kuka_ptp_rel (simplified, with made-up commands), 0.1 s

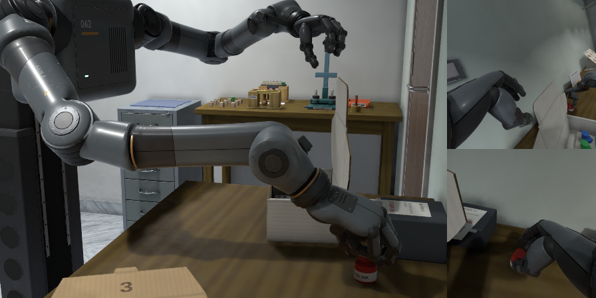R joints 40 27 -21 62 42 -46 28, 767 -226 850, 12 40 -91, 99 -12 7, 31, tips 17 24 123, 26 71 125, 6 71 125, -13 40 67. L joints 26 73 -19 125 67 -32 36, 602 153 1134, 33 -53 -78, -79 31 -54, 39, tips 17 -19 123, 26 -74 125, 6 -75 125, -13 -40 67. Torso joints 656. Base. Camera 870 -1020 1192, -39 89 -22, 92 40 -1

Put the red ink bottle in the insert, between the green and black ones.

R: GRIP(26.0)
R: SET_thumb({thumb_x 0.0, thumb_y 2.7, thumb_z -0.1})
R: SET_index({index_x -0.2, index_y -2.7, index_z 0.4})
R: SET_middle({middle_x 0.0, middle_y -2.7, middle_z -0.1})
L: GRIP(39.0)
